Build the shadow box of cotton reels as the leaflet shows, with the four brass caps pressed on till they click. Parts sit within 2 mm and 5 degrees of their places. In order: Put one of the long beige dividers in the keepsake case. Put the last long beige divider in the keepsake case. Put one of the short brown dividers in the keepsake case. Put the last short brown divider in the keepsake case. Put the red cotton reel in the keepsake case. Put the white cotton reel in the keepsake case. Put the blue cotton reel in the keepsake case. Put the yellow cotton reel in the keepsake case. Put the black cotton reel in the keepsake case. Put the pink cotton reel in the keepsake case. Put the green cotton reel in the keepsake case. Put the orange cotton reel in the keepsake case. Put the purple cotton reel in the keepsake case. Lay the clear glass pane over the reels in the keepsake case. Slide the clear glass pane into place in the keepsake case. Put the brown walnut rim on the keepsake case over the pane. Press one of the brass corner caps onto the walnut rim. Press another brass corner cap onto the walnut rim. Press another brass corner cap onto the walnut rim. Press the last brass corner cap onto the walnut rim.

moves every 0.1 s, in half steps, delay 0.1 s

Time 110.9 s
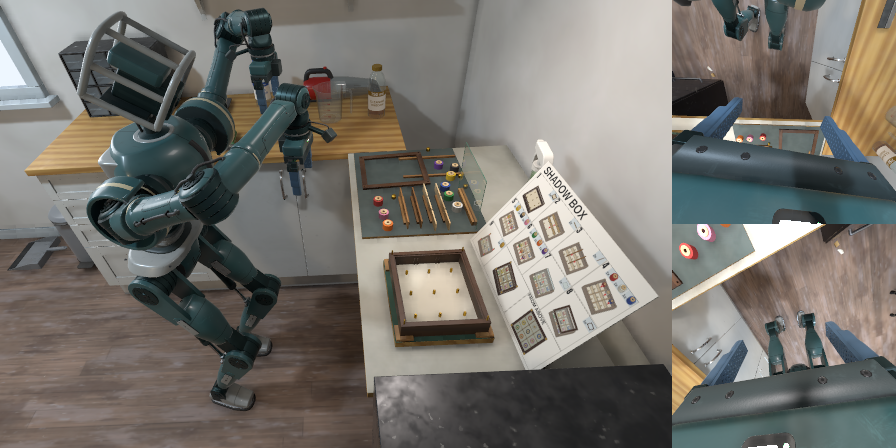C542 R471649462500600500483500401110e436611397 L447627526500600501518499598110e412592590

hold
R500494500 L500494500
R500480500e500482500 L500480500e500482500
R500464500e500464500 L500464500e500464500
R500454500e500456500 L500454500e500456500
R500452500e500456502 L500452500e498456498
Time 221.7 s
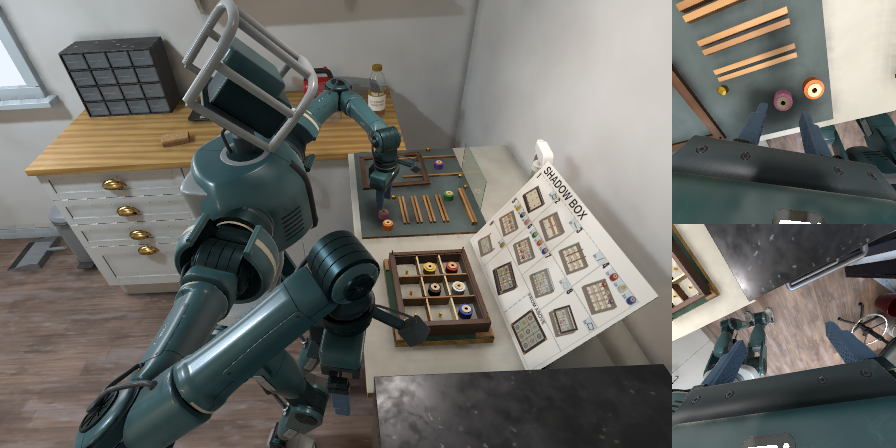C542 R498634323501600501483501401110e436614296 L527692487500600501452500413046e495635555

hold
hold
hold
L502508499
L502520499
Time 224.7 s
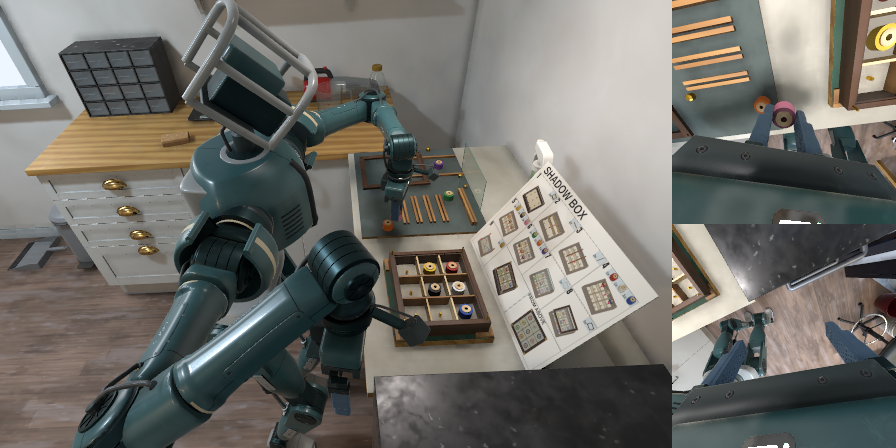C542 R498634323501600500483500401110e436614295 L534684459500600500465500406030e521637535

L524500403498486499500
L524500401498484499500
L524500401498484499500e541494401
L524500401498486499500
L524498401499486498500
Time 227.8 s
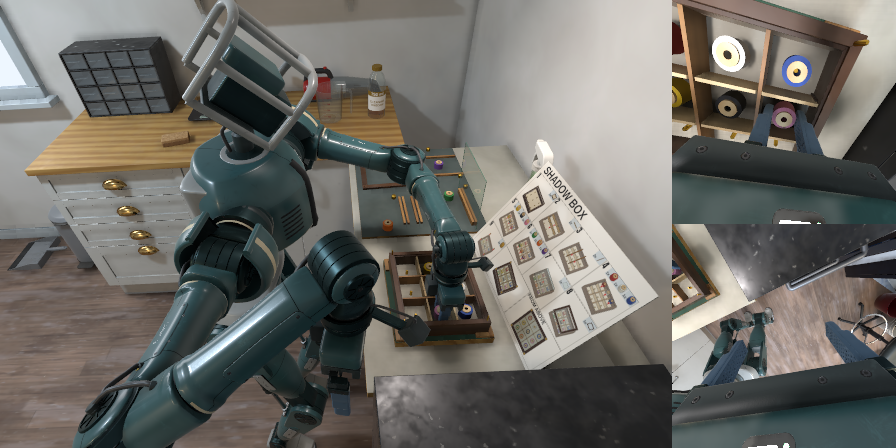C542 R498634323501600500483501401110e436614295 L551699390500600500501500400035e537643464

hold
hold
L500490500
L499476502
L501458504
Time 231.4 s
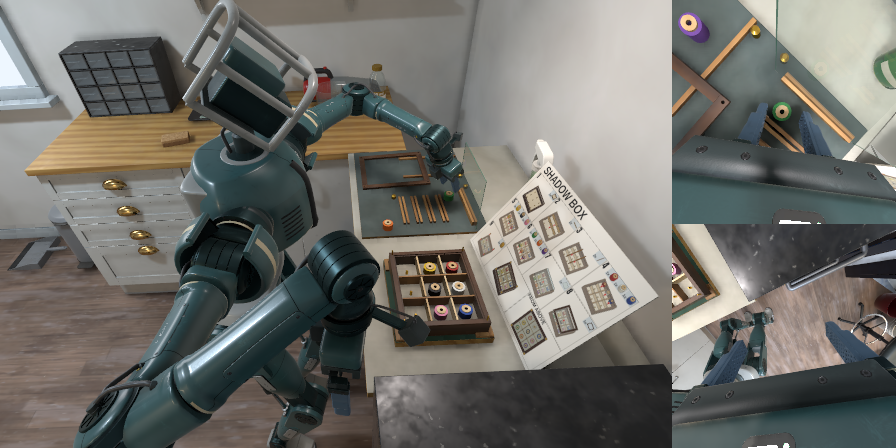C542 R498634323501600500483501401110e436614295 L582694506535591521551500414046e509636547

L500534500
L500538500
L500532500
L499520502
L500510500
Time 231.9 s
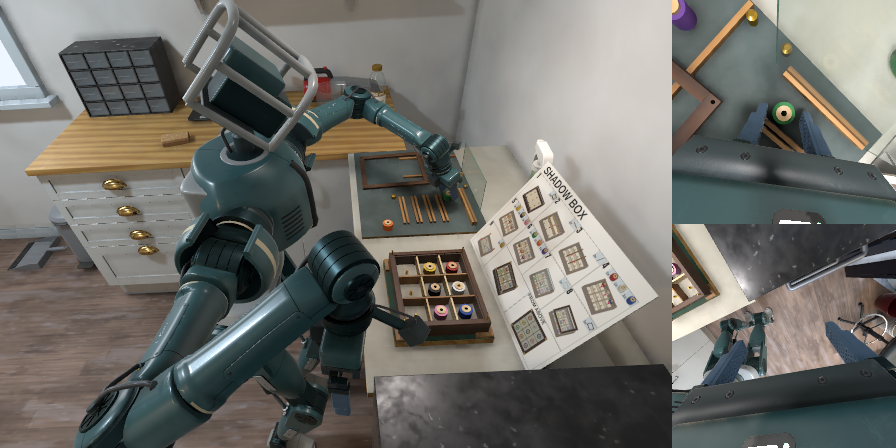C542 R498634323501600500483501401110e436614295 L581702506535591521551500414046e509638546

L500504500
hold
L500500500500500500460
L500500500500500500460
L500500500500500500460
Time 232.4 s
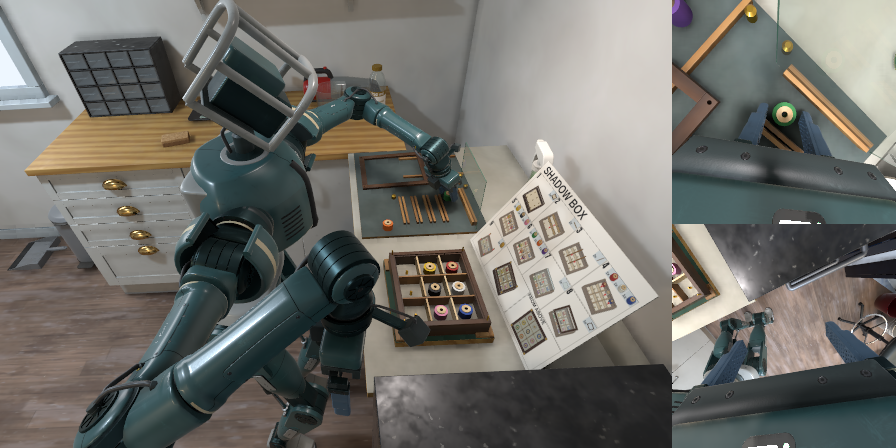C542 R498634323501600500483501401110e436614295 L581704506535591521551500414041e509638546

hold
L500498500
L500488500
L500474500
L497454497
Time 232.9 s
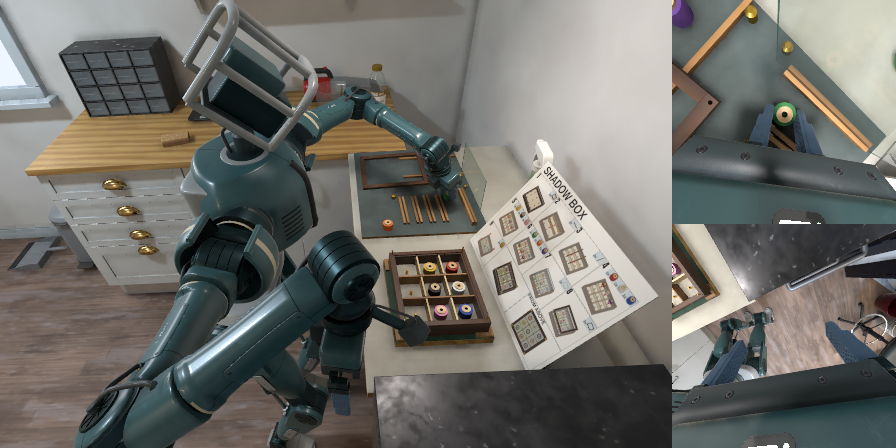C542 R498634323501600500483501401110e436614295 L581703506535591521551500414029e509638546

L495434490500502500500
L482426468499506502500
L470432446499510502500
L459456426502514501500e518482488
L452480413500516500500
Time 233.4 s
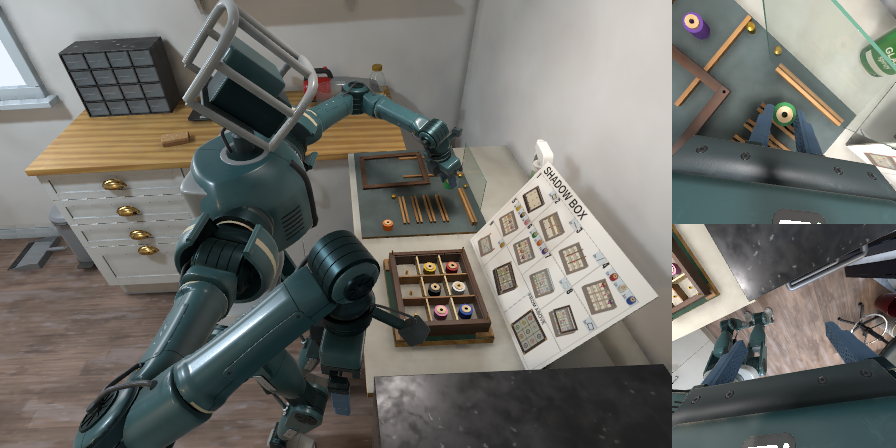C542 R498634323501600500483501401110e436614295 L578686499536591519547500412029e509634546

L450494407500516500500
L449498409500516500500
L449500409500518500500
L450502407499518502500
L449502409499516502500
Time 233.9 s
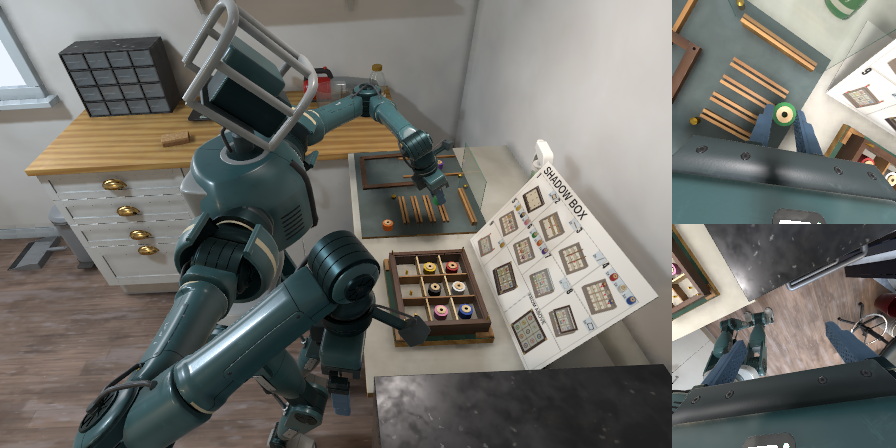C542 R498634323501600500483501401110e436614295 L565683477539591514534500406029e519634538

L447500408500516500500e549498439
L449500409500516500500
L449500409500516500500
L450500407500518500500
L449502409500518500500
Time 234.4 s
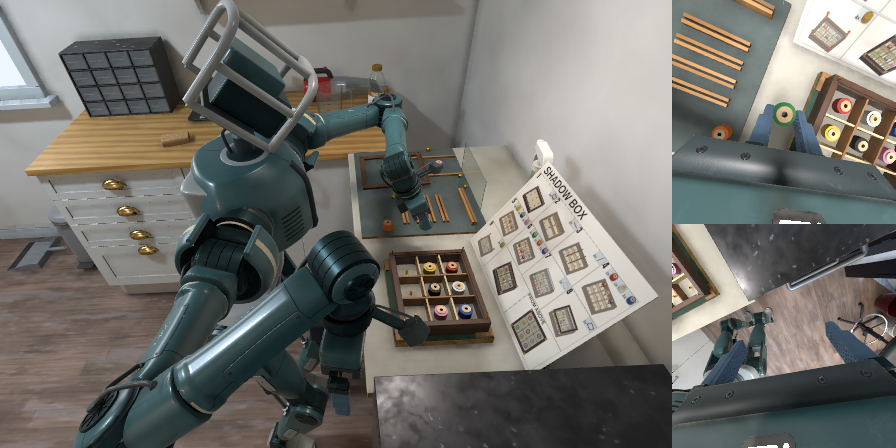C542 R498634323501600500483501401110e436614296 L551683451540591508519500402029e532635520

L450504413499516502500e530502411
L455508418499514502500e524482415
L468520439498512499500e514484435
L478528460498508499500e507504460
L488526482
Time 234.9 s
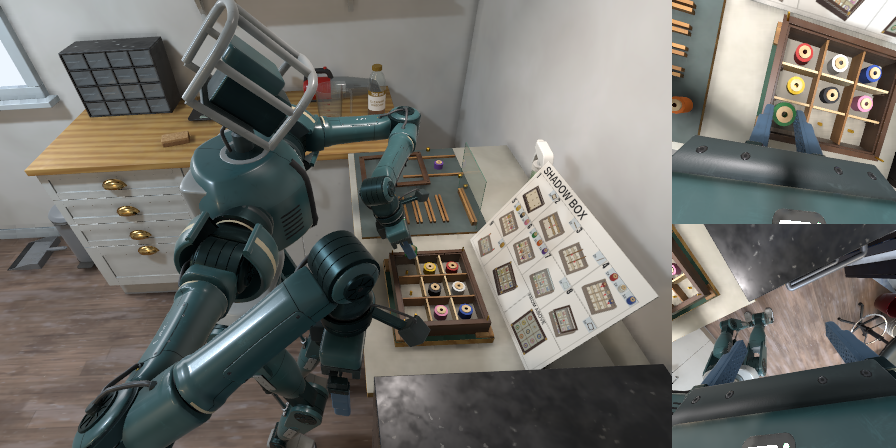C542 R498634323501600500483501401110e436614295 L537686426541591501503500400029e540633496

L497520495
L500512500
hold
hold
L500508500
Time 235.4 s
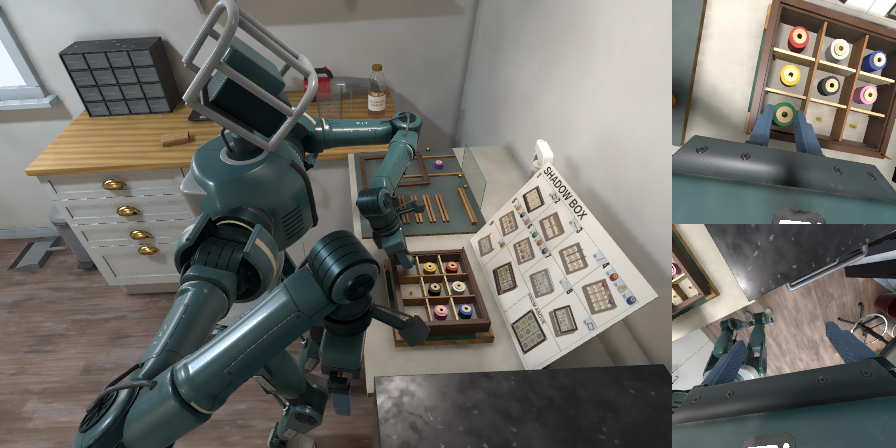C542 R498634323501600500483501401110e436614295 L536690424541591500501499400029e540636494

L500516500
L501522498
L501524498
L500522500
L500518500500502500500
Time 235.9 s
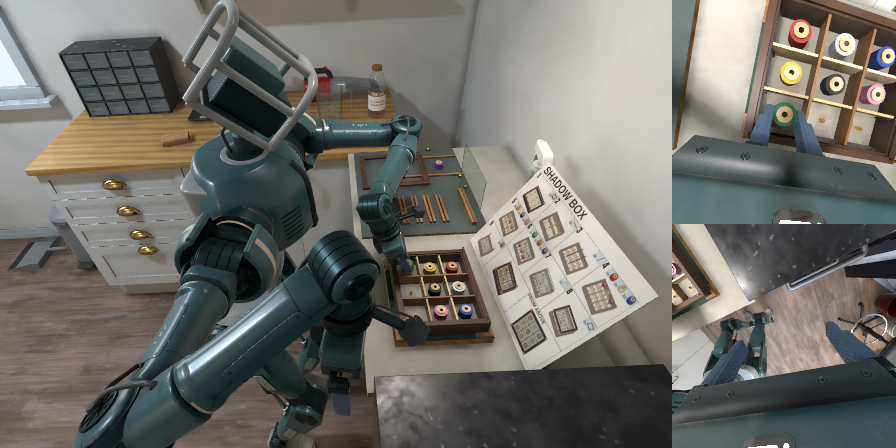C542 R498634323501600500483501401110e436614295 L536694424541591500501499400029e540638494

L500516500
L500512500
L502506501
hold
hold
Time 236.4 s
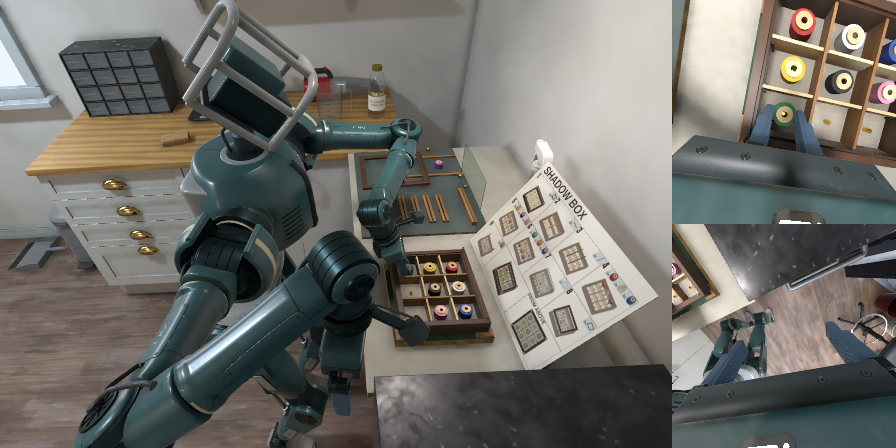C542 R498634323501600500483501401110e436614295 L536698424540591500500499400029e540640494

L500500500500500500510
L500500500500500500507
hold
hold
hold
L500490500
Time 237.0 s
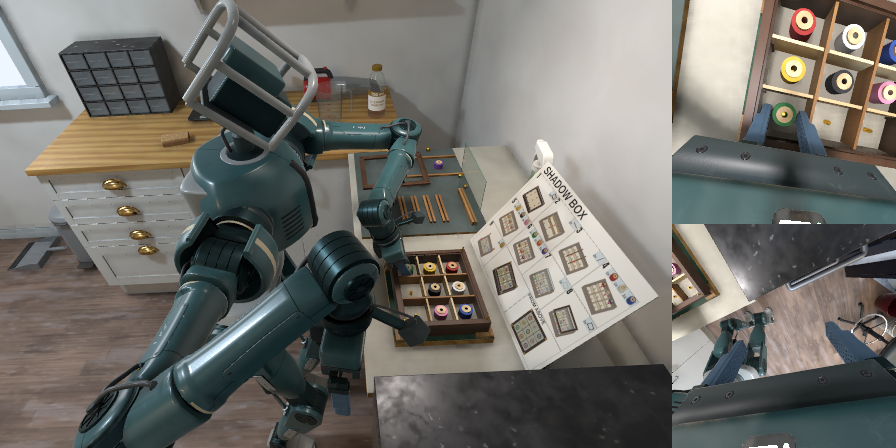C542 R498634323501600500483501401110e436614295 L536698424540591500500499400036e540640494

L500478500
L499462502
L498450506
L495448532502500507500
L491456560502500515500
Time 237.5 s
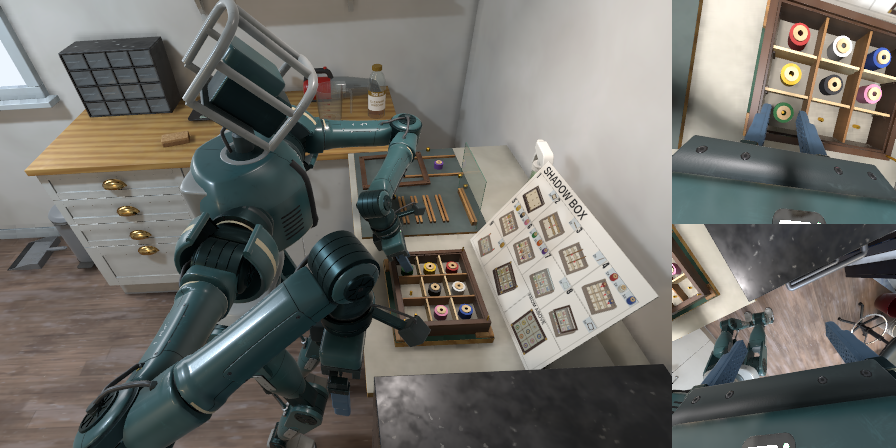C542 R498634323501600500483501401110e436614295 L536690424541591499500499400036e540637495

L489474582500500521500e476484597
L487492596500500523509e462488610
L486500600500500523500
L484502599499500525500
L485502598501500525500
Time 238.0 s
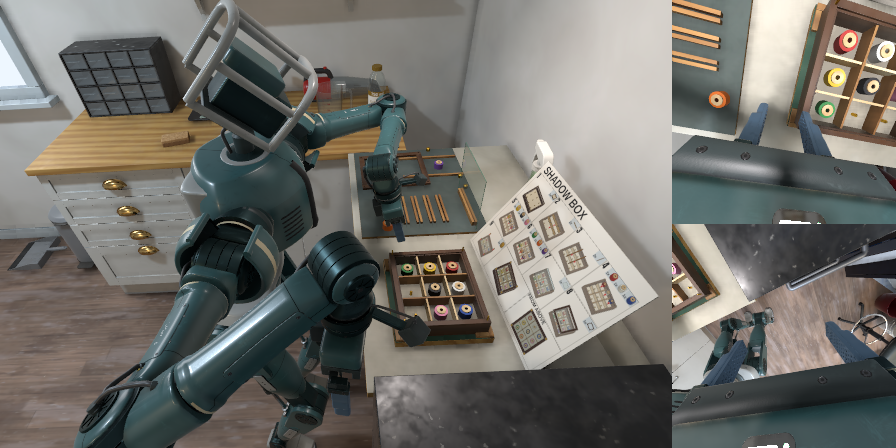C542 R498634323501600501483501401110e436614296 L533684447523597500500500400045e531633521

L487504598502500523500
L489514588500500521500
L490528572501500519500
L493540546
L498546522501498504500
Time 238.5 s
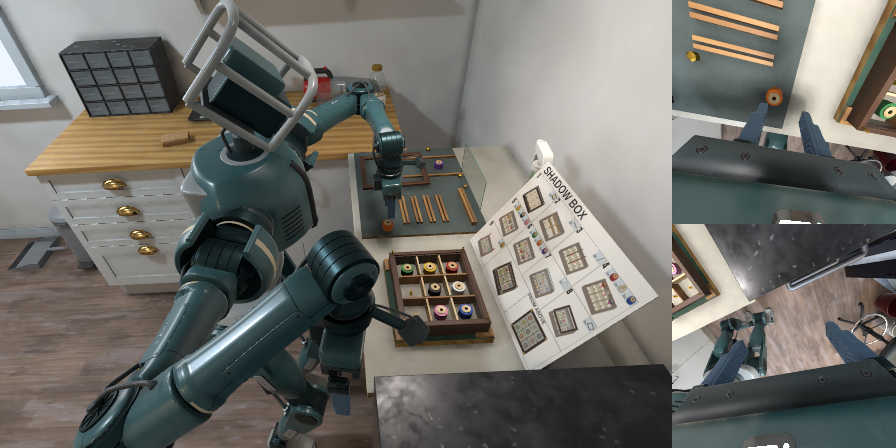C542 R498634323501600501483501401110e436614296 L529686470504600500500500400045e511634545

L500536506
L499522502
L500510500
hold
hold
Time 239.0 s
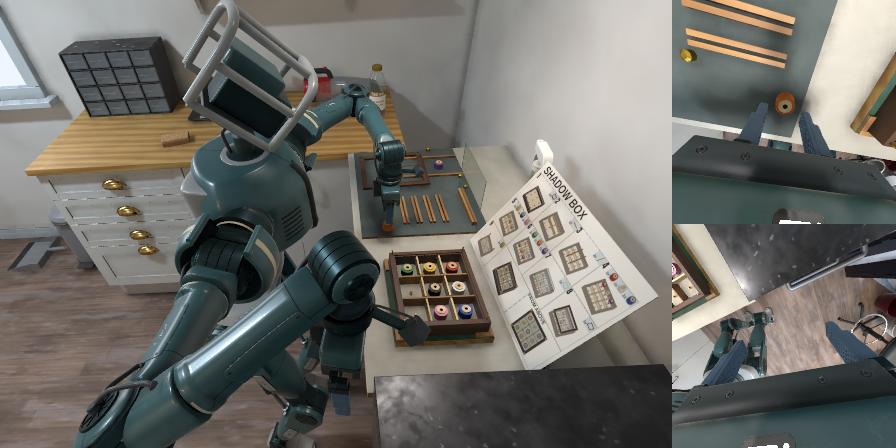C542 R498634323501600501483501401110e436614296 L528695474500600500501500400045e508637547

L501508498
L501518498
L501530498
L501538498e503508497
L500532500e503502497
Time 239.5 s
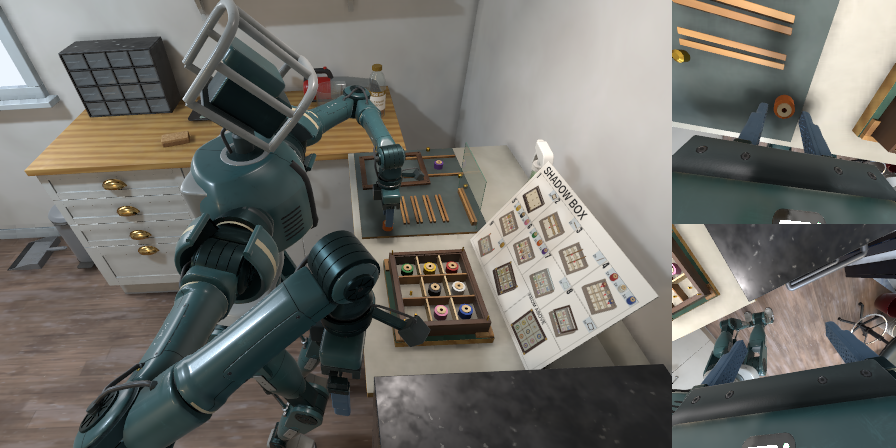C542 R498634323501600500483501401110e436614296 L529699474500600500501500400045e509638546

L500520500e504500495
L501508498500500500500e503502497
Le500504500
hold
L499500502500500500460
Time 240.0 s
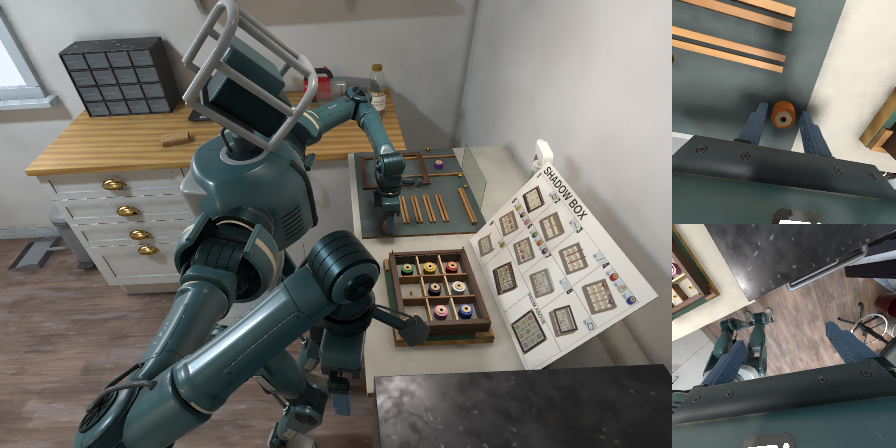C542 R498634323501600500483501401110e436614295 L529704474500600500501500400045e510639545

L499500502500500500460
L500500500500500500460
L501500498500500500466
hold
hold
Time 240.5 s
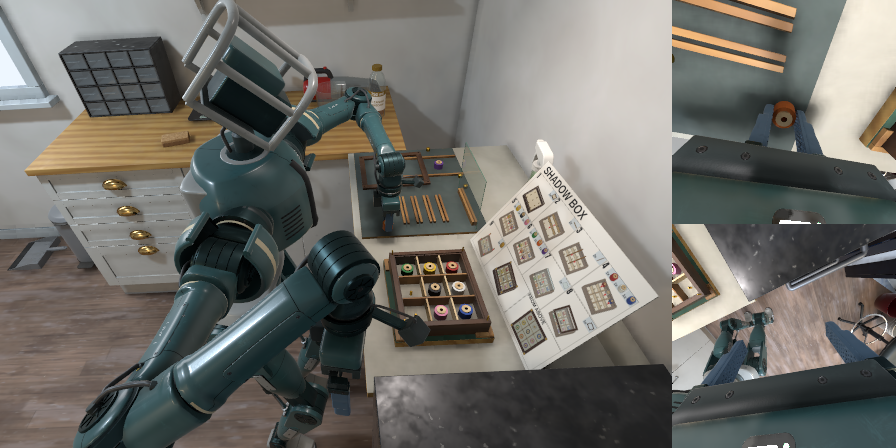C542 R498634323501600500483501401110e436614295 L529704474500600500501500400030e509639546

L500498500
L500488500
L500476500
L501456498
L501436490
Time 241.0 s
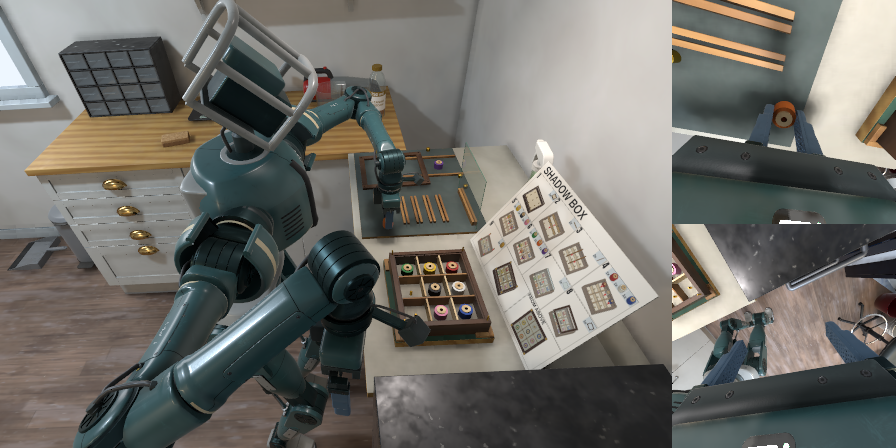C542 R498634323501600500483501401110e436614295 L529700474500600500501500400030e509638546

L503428468
L504430443
L508452421e572484429
L510476405499500502500e577490412
L511492397e573496406
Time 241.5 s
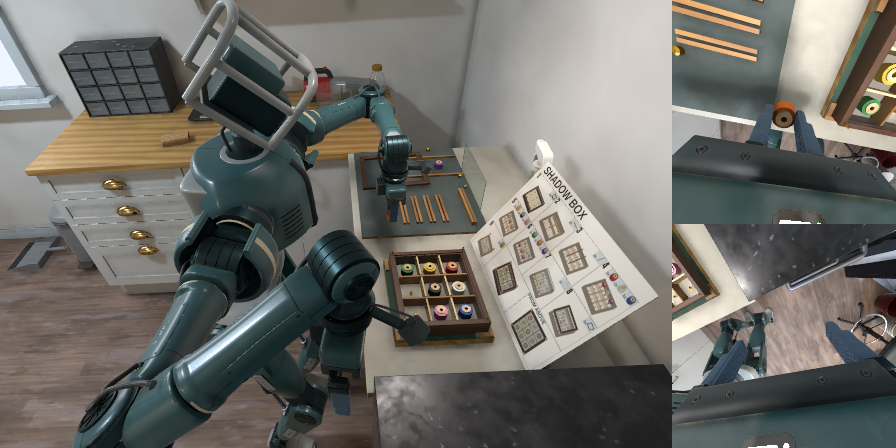C542 R498634323501600500483500401110e436614295 L530684459500600500501500400030e520633536

L510500399
L510500399
L510498399
L511500397
L513502398
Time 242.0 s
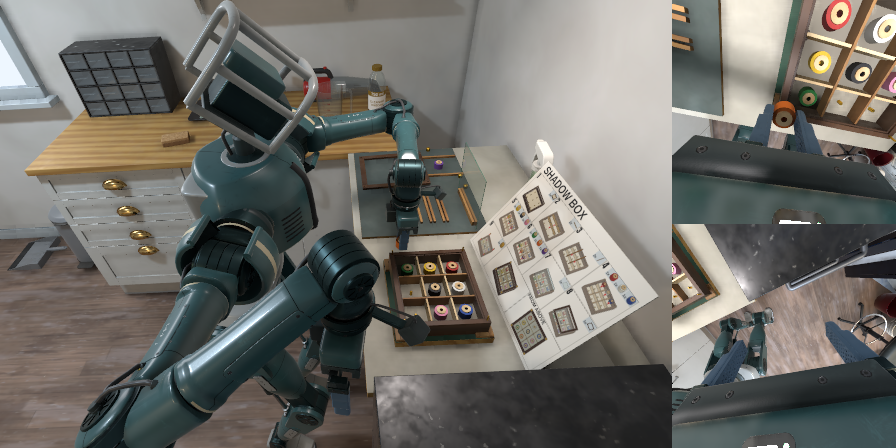C542 R498634323501600500483501401110e436614296 L533684434499600500501500400030e537633508

L511504403
L509508411
L508520436
L505530460
L503528482
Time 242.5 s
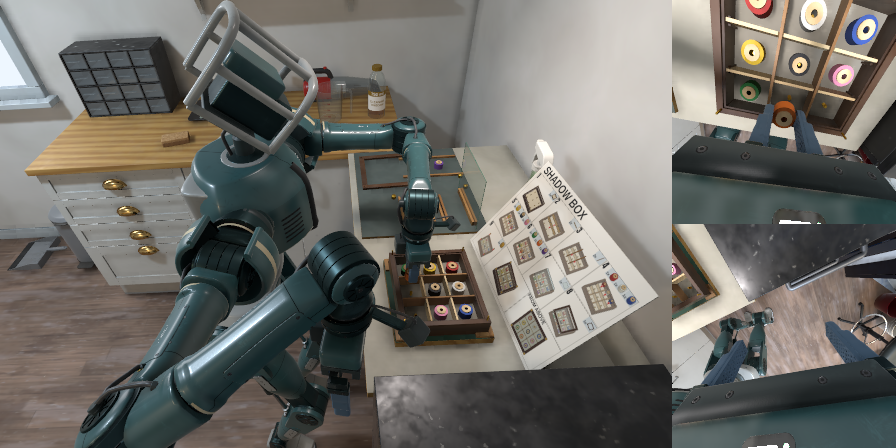C542 R498634323501600500483501401110e436614296 L536687408499600500501500400030e541634484

L502520494
L502512501
hold
hold
hold
R502500501 L500508500
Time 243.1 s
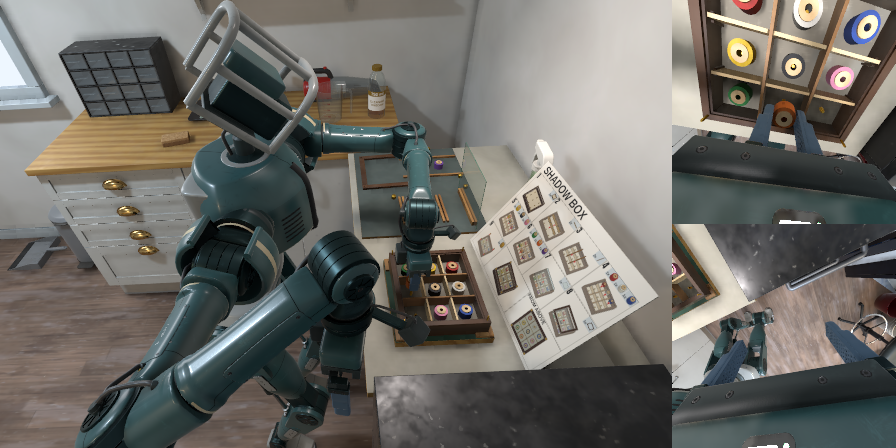C542 R498634323501600500483501401110e436614296 L536691407500600500501500400030e541636482

L500516500
L500524500
L502526501
L501524502
L499520502
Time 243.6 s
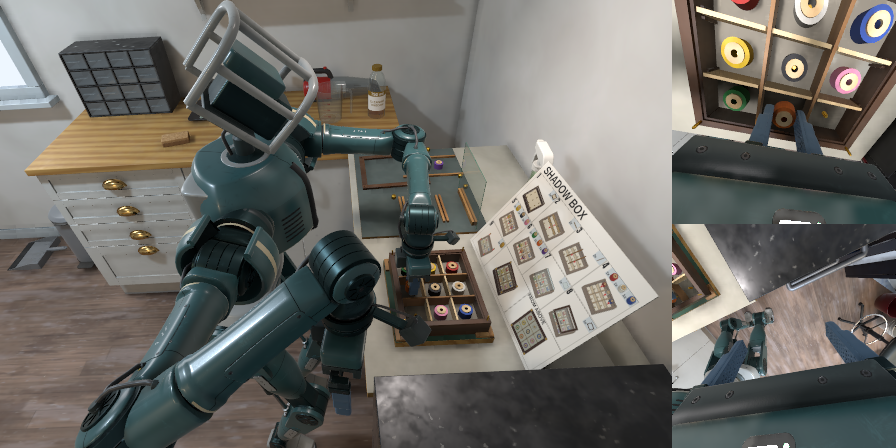C542 R498634323501600501483501401110e436614296 L536695407500600500501500400030e541639482

L500516500
L500512500
L500506500
hold
hold
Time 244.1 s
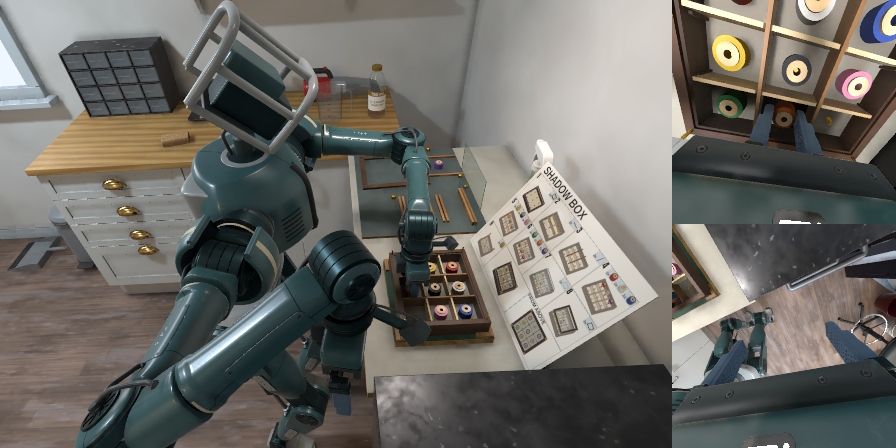C542 R498634323501600500483501401110e436614296 L536699407500600500501500400030e540641482

L500500500500500500510
L500500500500500500507
hold
hold
hold
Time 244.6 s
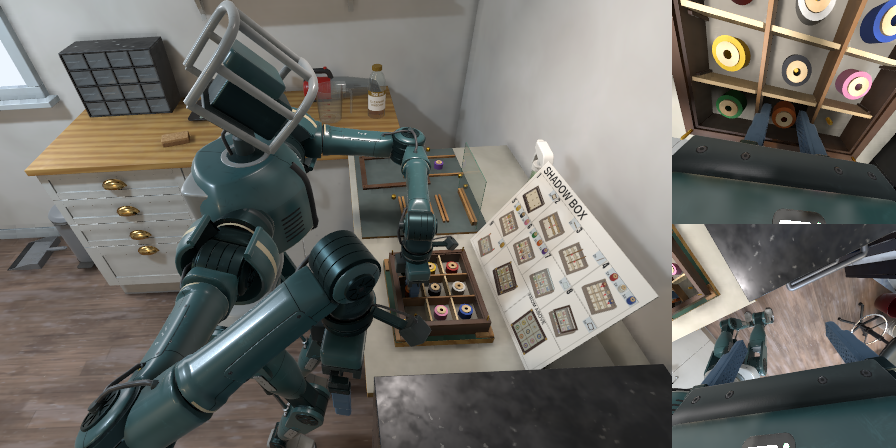C542 R498634323501600500483501401110e436614296 L536699407500600500501500400037e540641482

L500490500
L500476500
L501456502
L504444509
L512448539
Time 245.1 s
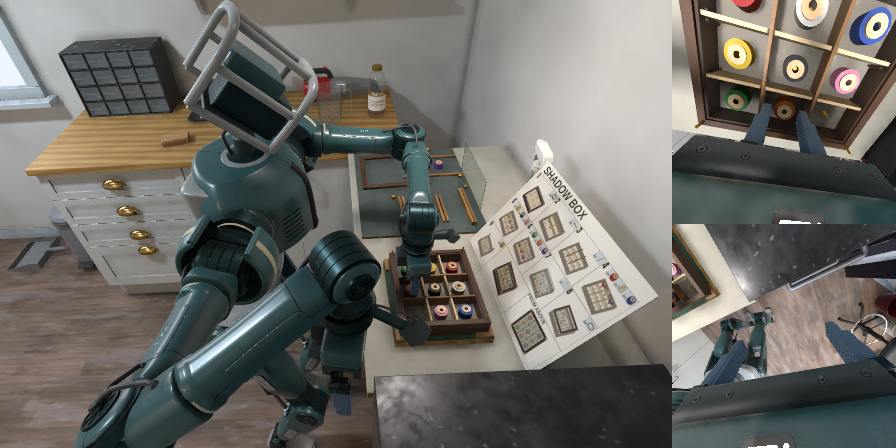C542 R498634323501600501483501401110e436614296 L536692407500600500501500400037e541638482

L521460571
L530478592
L532492599500500500509
L532498599
L532500601
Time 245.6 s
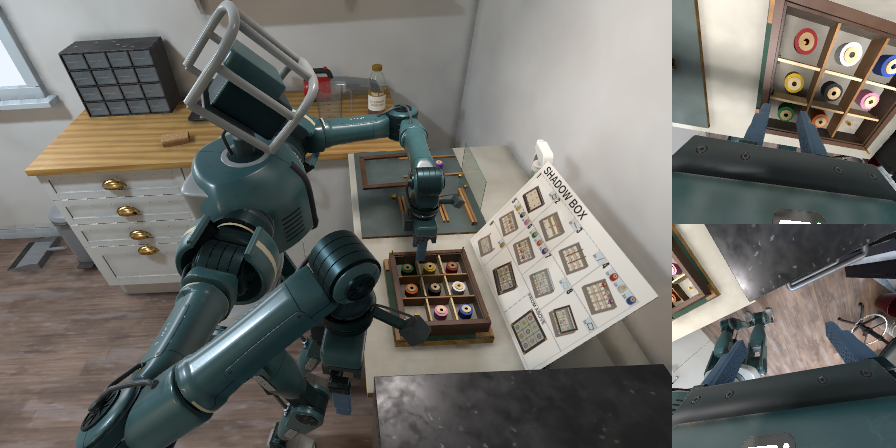C542 R498634323501600501483501401110e436614296 L543685429500600499501499400043e539634502

L532500601
L532500601
L532500599
L532500599
L533500601
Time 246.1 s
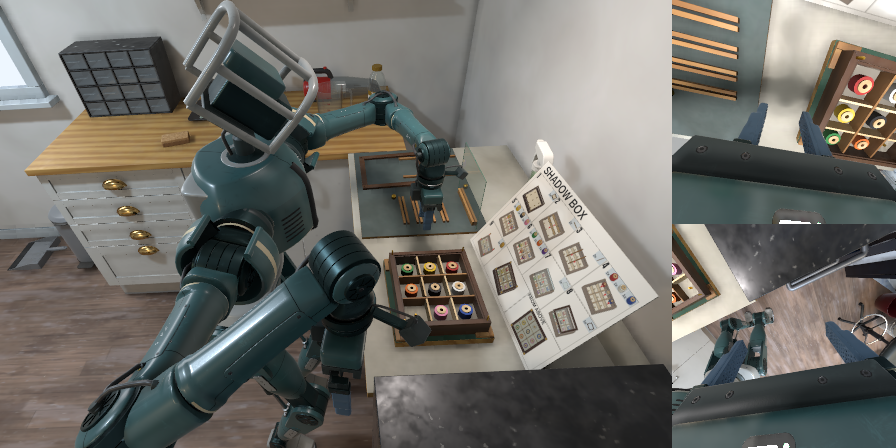C542 R498634323501600501483501401110e436614296 L552685457500600499501499400046e528634526

L533500601e449494562
L532500599e452494553
L532500599e453492547
L532500599500500500500
L532500599
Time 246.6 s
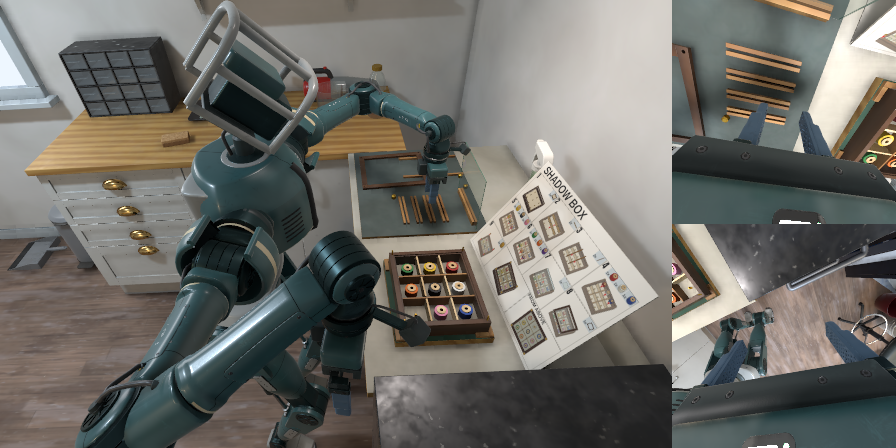C542 R498634323501600501483501401110e436614296 L561685485500600500501500400046e515633542

L532500601
L533500601
L534500599
L532500599
L532500601501500498500
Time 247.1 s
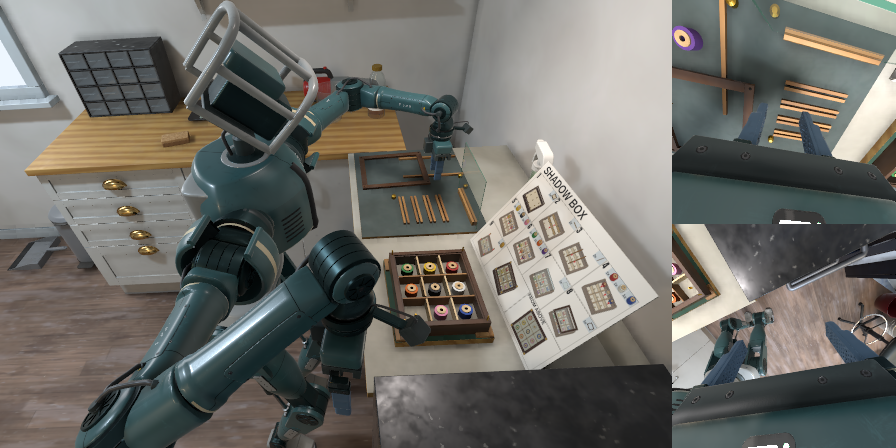C542 R498634323501600501483501401110e436614296 L570685513499600499501499400046e505633549

L532500601
L532502599
L533504597
L532510592
L527520580
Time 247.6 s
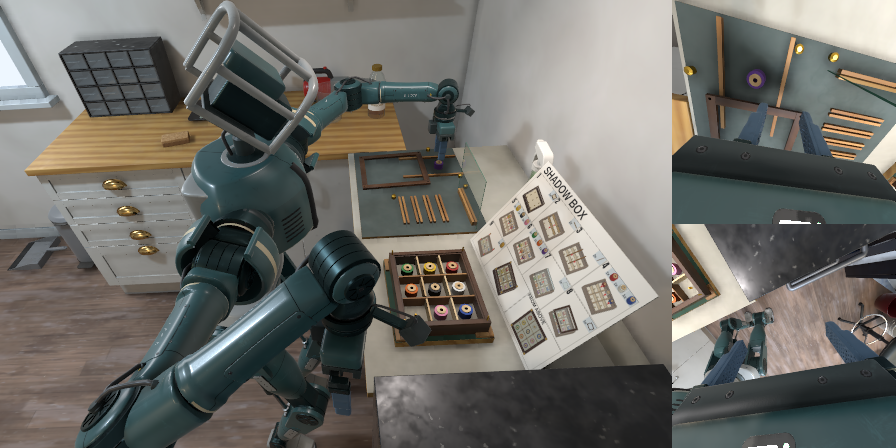C542 R498634323501600501483501401110e436614296 L579685541500600499501499400046e504633550

L519536555
L510544530
L505536510e505500497
L501524502e502500499
L502510501
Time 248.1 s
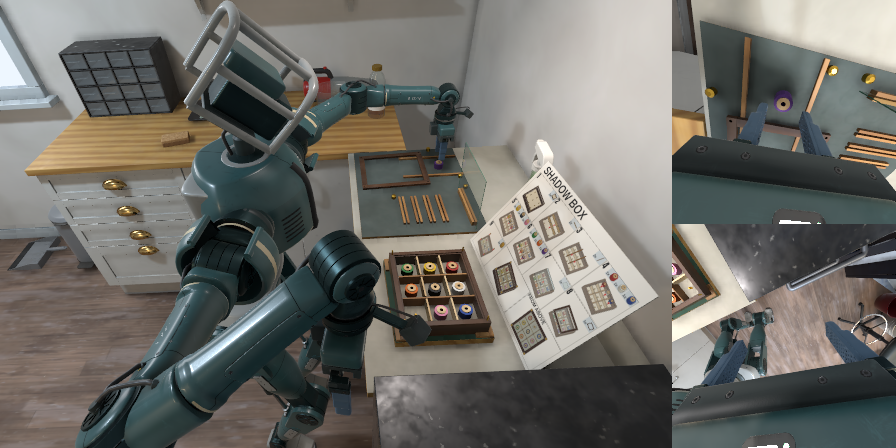C542 R498634323501600500483501401110e436614296 L582694551500600500501500400046e507635548

hold
L501500498
hold
L500502500
L499510502
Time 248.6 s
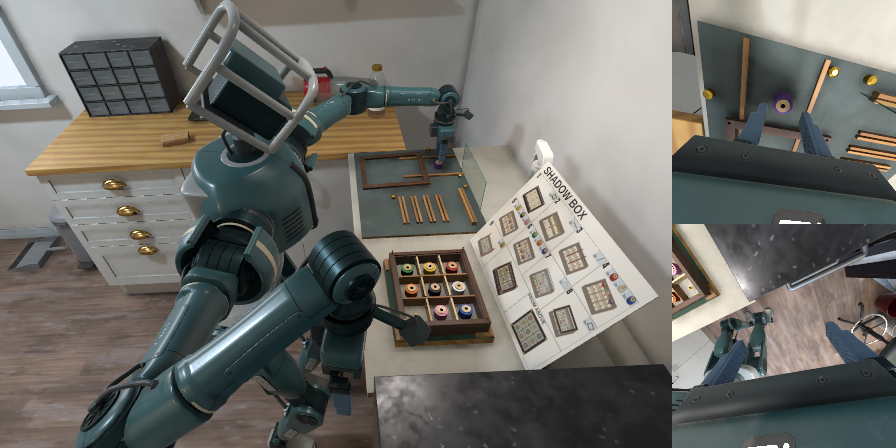C542 R498634323501600501483501401110e436614296 L582695551500600500501500400046e507635548

L500520500
L500530500
L500538500500498500500
L500532500
L500520500
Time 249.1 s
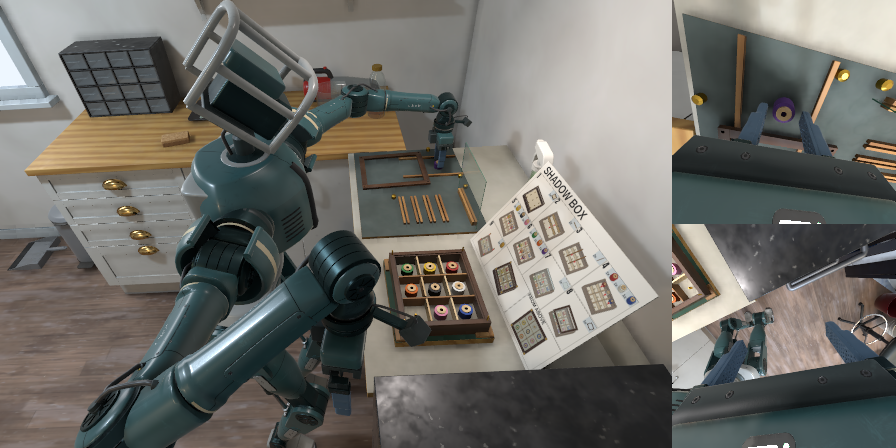C542 R498634323501600501483501401110e436614296 L582703552500600500502500400046e508637547

L500510500
hold
hold
L500498500500500500460
L500498500500500500460
